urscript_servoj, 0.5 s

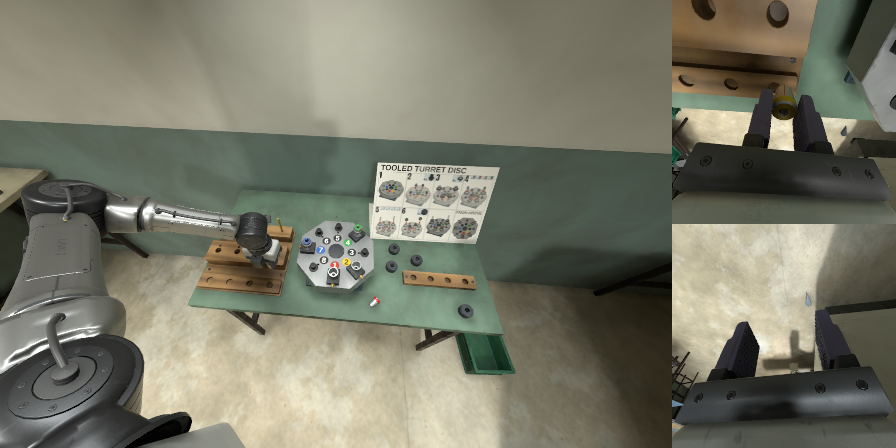R joints 108 89 -90 132 102 -103 6, 322 -411 401, 0 0 -100, 62 -79 0, 61. L joints 54 83 -88 122 67 -64 73, 332 424 118, 1 0 -100, 49 -87 0, 24. Torso joints 432. Base. Head 40 54. Camera 216 47 767, 46 38 -80, 64 -77 0
servoj([1.8859, 1.5594, -1.5792, 2.3037, 1.7823, -1.7941, 0.1044]) # right
rq_move(91) # right
servoj([0.9501, 1.4502, -1.5322, 2.1233, 1.1733, -1.1245, 1.2807]) # left
rq_move(189) # left
set_torso([0.432])
set_base([0.000, 0.000, 0.0000])
set_head([0.6956, 0.9342])

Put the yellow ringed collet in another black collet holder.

servoj([1.0951, 1.1471, -1.4439, 2.0973, 1.2422, -1.4026, 1.2731]) # left
rq_move(252) # left
set_base([0.000, 0.000, 0.0006])
set_head([0.6943, 0.9347])
